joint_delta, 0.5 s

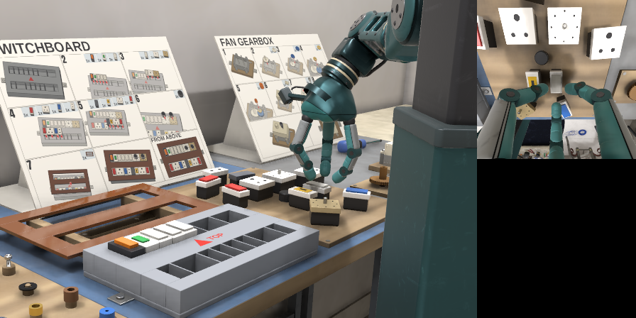R joints 2 8 79 39 -98 76, 403 59 59, 0 0 -100, 25 -97 0, 33, tips 0 -25 152, 21 12 152, -22 12 153. Torso joints 843. Base. Camera -674 335 340, 97 -11 -23, -11 -99 4

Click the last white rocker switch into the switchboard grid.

R495508457497531482501t500500500i500500500m500500500 B500500500
